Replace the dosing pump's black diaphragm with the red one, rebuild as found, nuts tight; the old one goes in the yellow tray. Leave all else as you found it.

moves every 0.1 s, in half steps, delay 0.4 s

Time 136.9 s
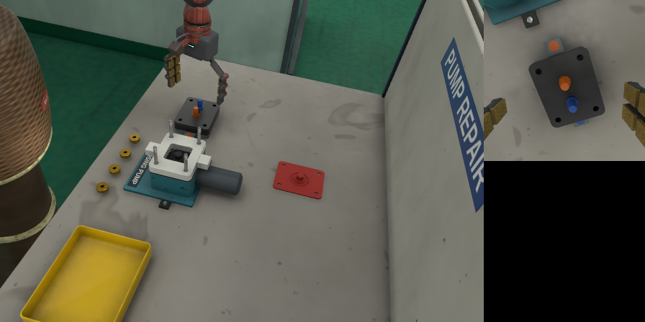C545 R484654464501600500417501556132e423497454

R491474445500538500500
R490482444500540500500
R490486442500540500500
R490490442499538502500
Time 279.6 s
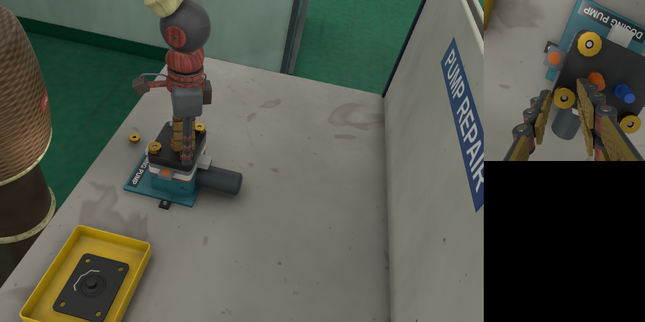C545 R483647401500600500469500595032e420495421

R499498502498384499500
R497498503500386500500
R497496503500386500500
R497496501501384498487
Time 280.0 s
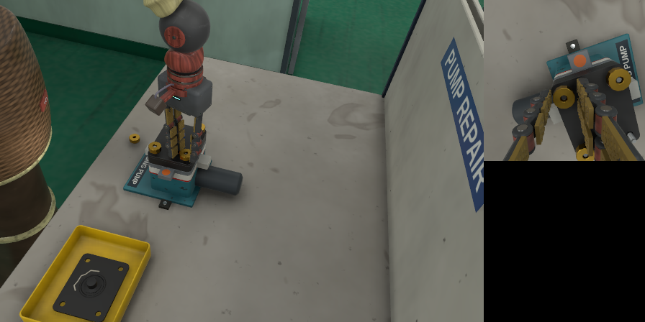C545 R483646401500600500405500531032e420495421

R497496501501384498500
R497496501500394500500
R497496501500432500500
R497496503500472500500
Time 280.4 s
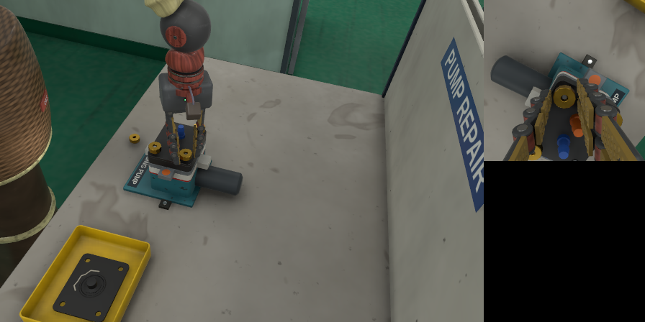C545 R483647401500600500413500451032e420496421

hold
R497496501
hold
R497496501500502500493
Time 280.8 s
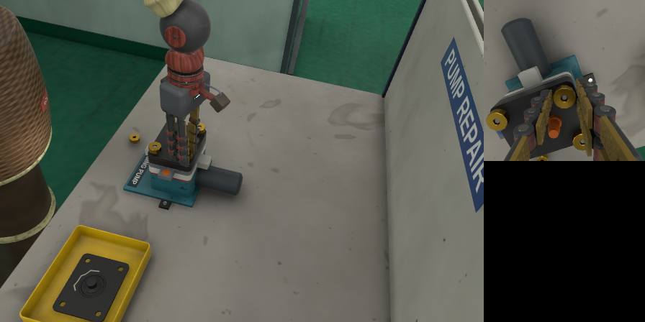C545 R483647401500600500448500414028e420496420

hold
hold
R497496501500546500500
R497496501500592500500
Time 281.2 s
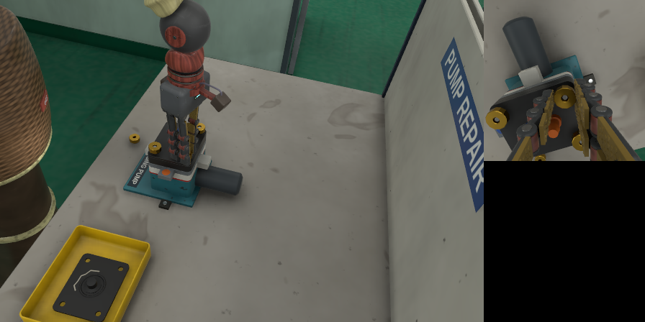C545 R483647401500600500449500414025e420496421

R497496501500614500500
R497496501500614500500
R497496501500614500500
R497496501500616500500
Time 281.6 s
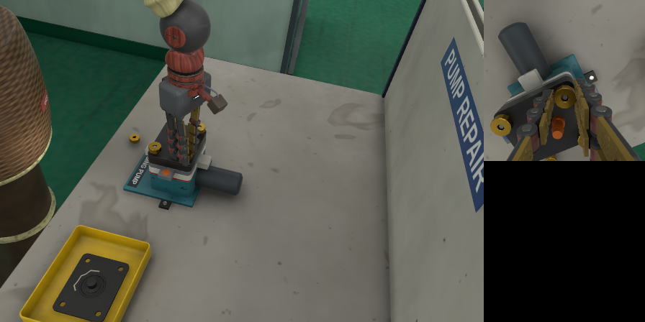C545 R483647401500600500424500435025e419496420

R497496501500616500500
R497496503500614500500
R497496503500614500500
R497496503500616500500
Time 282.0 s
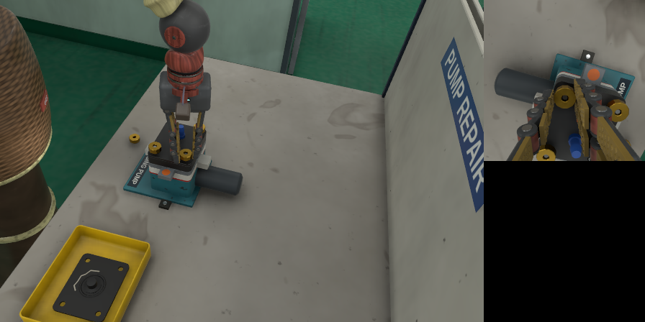C545 R483647401501600500400501501025e419495420

R497496503502616501500
R497496503502616501500
R497496503502616501500
R497496503502614501500
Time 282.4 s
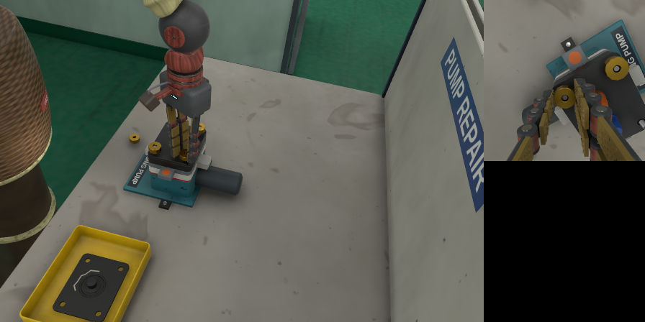C545 R483647400501600500434501575025e419495421

R497496503502614501500
R497496503502616501500
R497496503500616500500
R497496503500616500500
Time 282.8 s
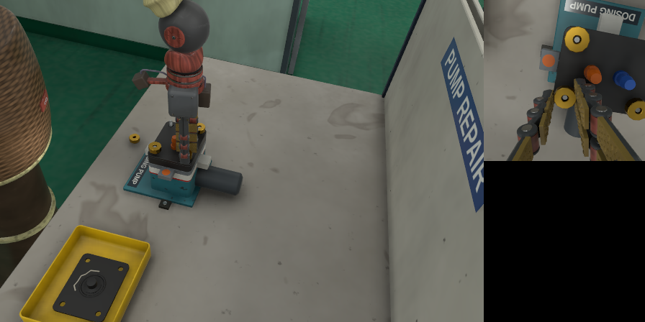C545 R483647400501600500511500599025e419495421

R499496504500616500500
R499496504500616500500
R499496504500614500500
R499496504500614500500
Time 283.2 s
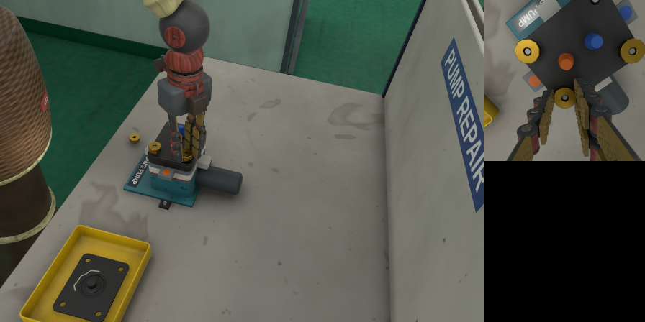C545 R483647400500600500586500550025e419495421

R499496502500616500500
R499496502500616500500
R499496502500616500500
R499496502500616500500
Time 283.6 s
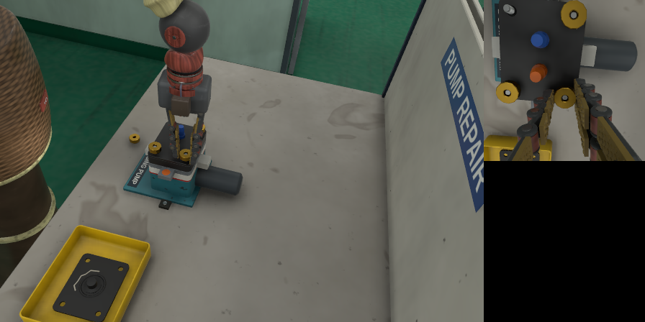C545 R483647401500600500595500470025e420496421

R499496502500614500500
R497496501500606500510
R497496501500570500507
hold
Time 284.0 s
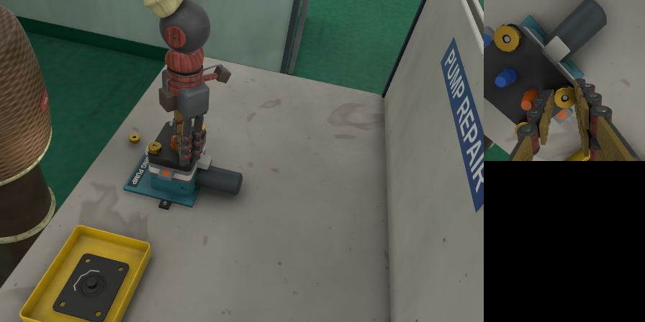C545 R483647401500600500541500409025e420496421

hold
hold
hold
hold
